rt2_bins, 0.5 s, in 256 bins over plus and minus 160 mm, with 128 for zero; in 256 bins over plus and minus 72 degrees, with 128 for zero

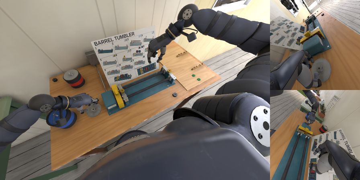R 431 -300 1040, 0 0 -100, 28 96 0, 17, tips 15 24 125, 16 69 126, 7 43 74, -9 40 66, -21 39 59. L 396 125 874, 0 0 -100, -26 97 1, 22, tips 17 -21 107, 17 -72 107, 7 -44 74, -10 -40 66, -21 -40 59. Base. Camera 112 -29 1387, 47 -22 -85, -43 -90 0

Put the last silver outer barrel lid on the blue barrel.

0 128 128 128 128 128 128 208 128 128 128 128 128 128 128 128 128 128 128 128 128 128 128 128 127 103 128 127 127 197 128 128 128 128 128 128 128 128 128 128 128 128 128 128 128 128 128 128
